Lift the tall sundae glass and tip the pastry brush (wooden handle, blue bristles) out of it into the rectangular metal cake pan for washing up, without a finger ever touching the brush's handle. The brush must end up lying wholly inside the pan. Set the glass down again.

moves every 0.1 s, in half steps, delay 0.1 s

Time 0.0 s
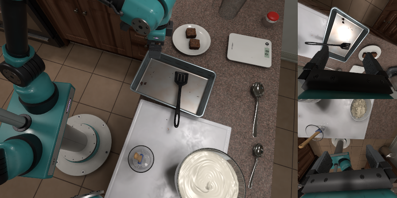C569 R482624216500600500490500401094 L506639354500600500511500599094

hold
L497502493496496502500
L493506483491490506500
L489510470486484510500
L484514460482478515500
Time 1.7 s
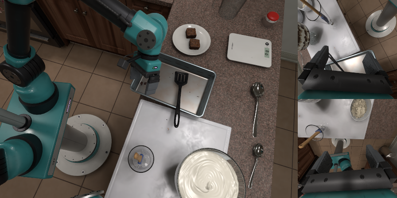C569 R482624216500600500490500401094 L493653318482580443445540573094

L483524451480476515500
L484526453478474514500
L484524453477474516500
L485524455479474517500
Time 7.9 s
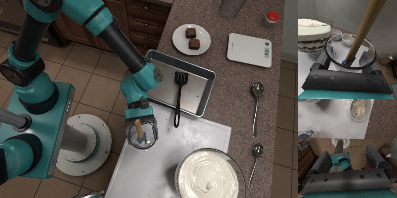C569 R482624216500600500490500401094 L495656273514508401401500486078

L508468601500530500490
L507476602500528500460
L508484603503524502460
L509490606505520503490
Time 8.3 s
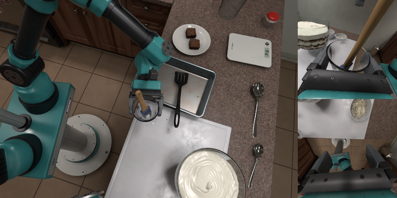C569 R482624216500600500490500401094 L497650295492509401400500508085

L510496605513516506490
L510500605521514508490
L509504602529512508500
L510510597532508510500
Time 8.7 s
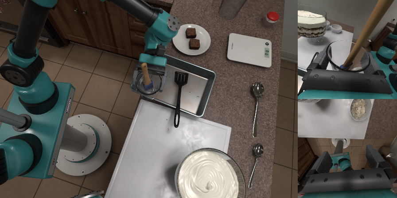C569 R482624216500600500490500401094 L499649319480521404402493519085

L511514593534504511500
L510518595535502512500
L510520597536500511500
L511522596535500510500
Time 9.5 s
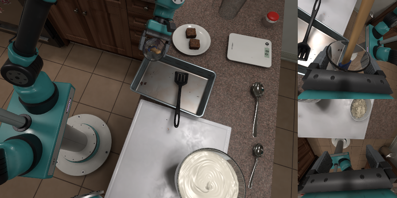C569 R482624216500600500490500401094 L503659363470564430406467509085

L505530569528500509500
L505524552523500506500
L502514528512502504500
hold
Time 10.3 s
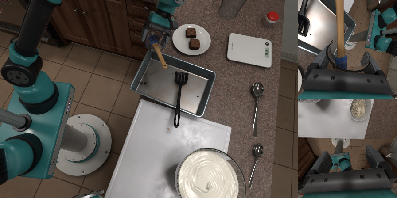C569 R482624216500600500490500401094 L504664375466573441408460503085

hold
hold
hold
hold
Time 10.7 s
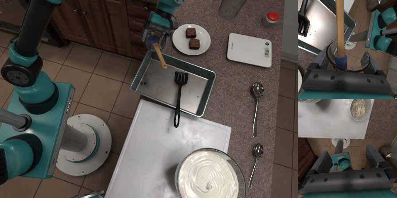C569 R482624216500600500490500401094 L504664374466573441408460504085

hold
hold
hold
hold
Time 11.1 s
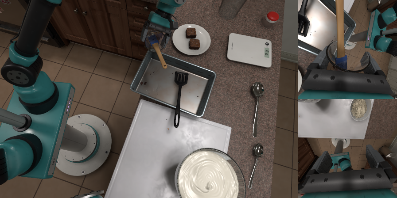C569 R482624216500600500490500401094 L504664374466573441408460504085

hold
hold
hold
hold
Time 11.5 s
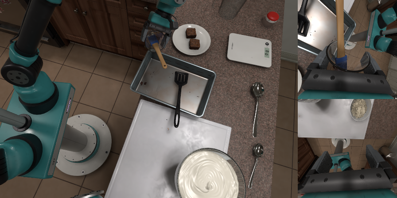C569 R482624216500600500490500401094 L504664374466573441408460504085

hold
hold
hold
hold
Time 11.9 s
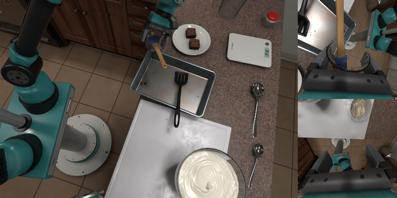C569 R482624216500600500490500401094 L504664374466573441408460504085

hold
hold
hold
hold
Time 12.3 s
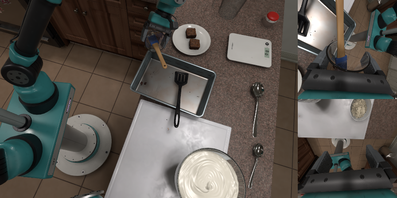C569 R482624216500600500490500401094 L504664374466573441408460504085

hold
hold
hold
hold
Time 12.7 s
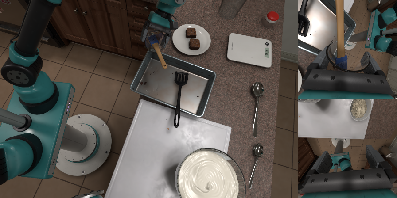C569 R482624216500600500490500401094 L504664374466573441408460504085

hold
hold
hold
hold
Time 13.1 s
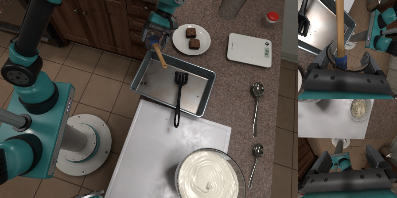C569 R482624216500600500490500401094 L504664374466573441408460504085

hold
hold
hold
hold
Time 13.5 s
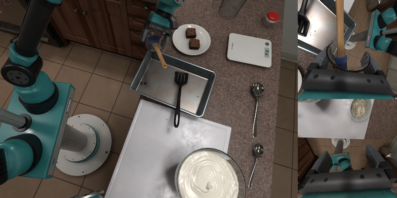C569 R482624216500600500490500401094 L504664374466573441408460504085

hold
hold
hold
hold
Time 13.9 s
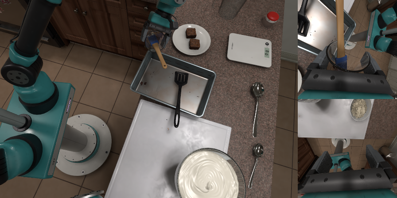C569 R482624216500600500490500401094 L504664374466573441408460504085

hold
hold
hold
hold
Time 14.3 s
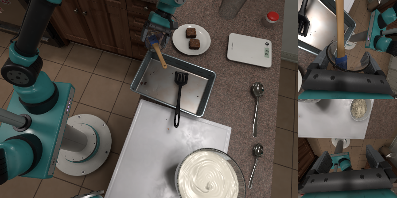C569 R482624216500600500490500401094 L504664374466573441408460504085

hold
hold
hold
hold
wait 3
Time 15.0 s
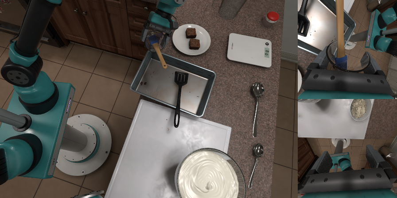C569 R482624216500600500490500401094 L504664374466573441408460504085

hold
hold
hold
hold
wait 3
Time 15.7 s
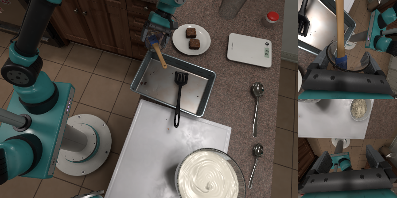C569 R482624216500600500490500401094 L504664374466573441408460504085

hold
hold
hold
hold
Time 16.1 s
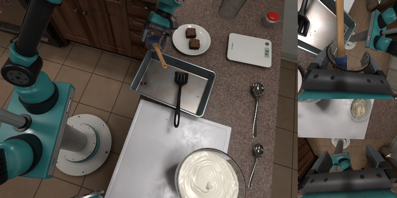C569 R482624216500600500490500401094 L504664374466573441408460504085

hold
hold
hold
hold
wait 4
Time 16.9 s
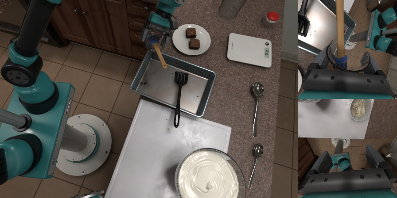C569 R482624216500600500490500401094 L504664374466573441408460504085

hold
hold
hold
hold
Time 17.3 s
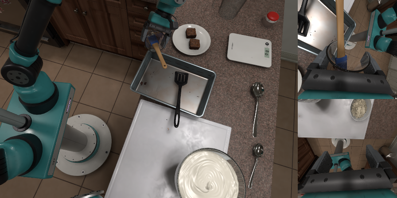C569 R482624216500600500490500401094 L504664374466573441408460504085

hold
hold
hold
hold
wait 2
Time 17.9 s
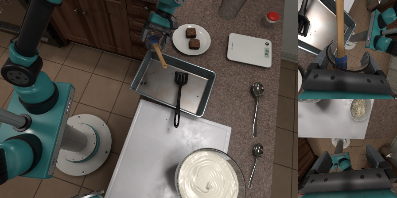C569 R482624216500600500490500401094 L504664374466573441408460504085

hold
hold
hold
hold
hold
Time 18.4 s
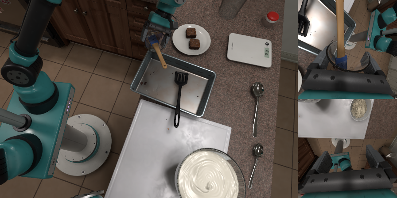C569 R482624216500600500490500401094 L504664374466573441408460504085

hold
hold
hold
hold
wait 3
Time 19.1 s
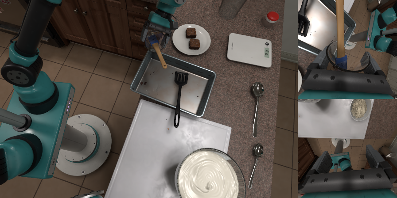C569 R482624216500600500490500401094 L504664374466573441408460504085

hold
hold
hold
hold
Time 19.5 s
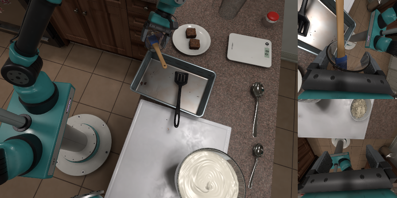C569 R482624216500600500490500401094 L504664374466573441408460504085

hold
hold
hold
hold
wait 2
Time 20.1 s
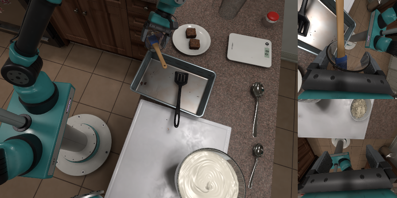C569 R482624216500600500490500401094 L504664374466573441408460504085

hold
hold
hold
hold
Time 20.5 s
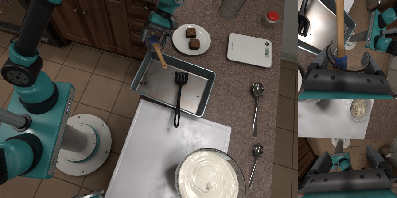C569 R482624216500600500490500401094 L504664374466573441408460504085

hold
hold
hold
hold
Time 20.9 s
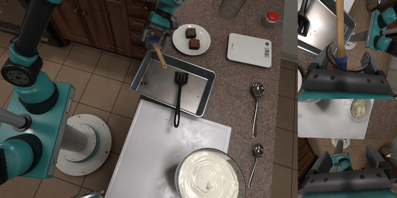C569 R482624216500600500490500401094 L504664374466573441408460504085

hold
hold
hold
hold
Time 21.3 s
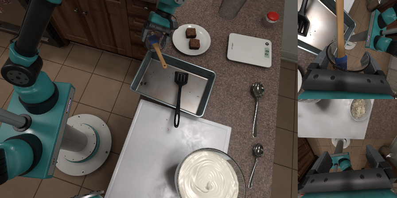C569 R482624216500600500490500401094 L504664374466573441408460504085

hold
hold
hold
hold
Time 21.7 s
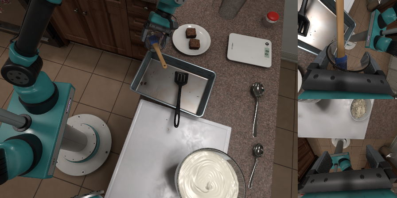C569 R482624216500600500490500401094 L504664374466573441408460504085

hold
hold
hold
hold
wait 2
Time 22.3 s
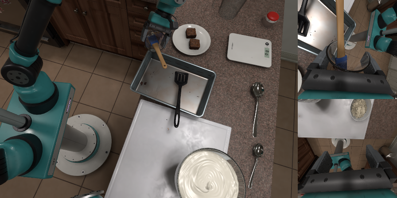C569 R482624216500600500490500401094 L504664374466573441408460504085

hold
hold
hold
hold
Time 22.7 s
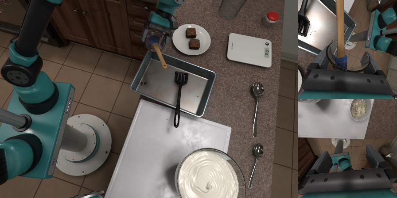C569 R482624216500600500490500401094 L504664374466573441408460504085

hold
hold
hold
hold
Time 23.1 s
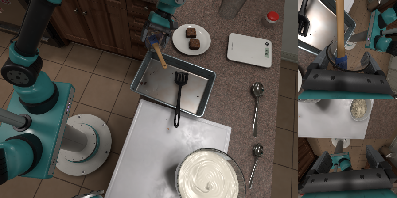C569 R482624216500600500490500401094 L504664374466573441408460504085

hold
hold
hold
hold
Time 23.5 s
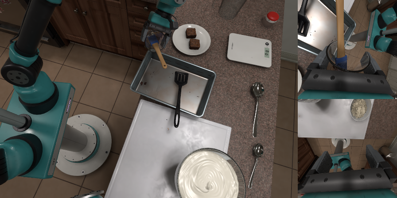C569 R482624216500600500490500401094 L504664374466573441408460504085

hold
hold
hold
hold
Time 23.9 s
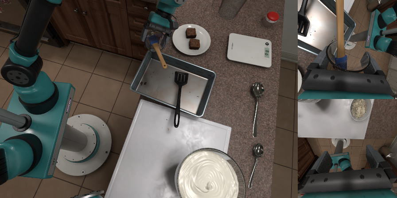C569 R482624216500600500490500401094 L504664374466573441408460504085

hold
hold
hold
hold
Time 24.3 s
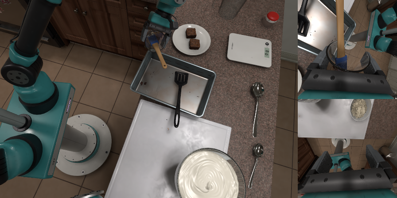C569 R482624216500600500490500401094 L504664374466573441408460504085

hold
hold
hold
hold
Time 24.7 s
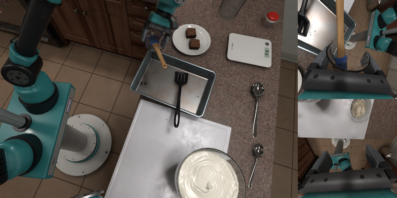C569 R482624216500600500490500401094 L504664374466573441408460504085

hold
hold
hold
hold
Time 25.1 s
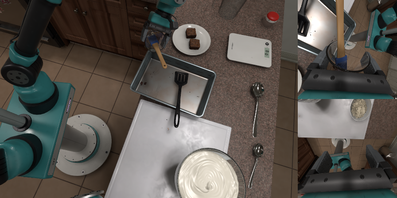C569 R482624216500600500490500401094 L504664374466573441408460504085

hold
hold
hold
hold
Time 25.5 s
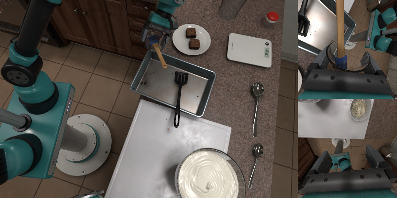C569 R482624216500600500490500401094 L504664374466573441408460504085

hold
hold
hold
hold
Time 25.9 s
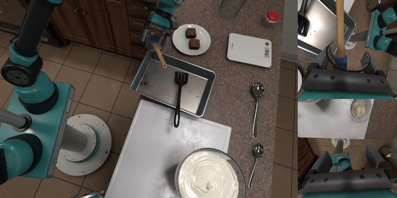C569 R482624216500600500490500401094 L504664374466573441408460504085

hold
hold
hold
hold
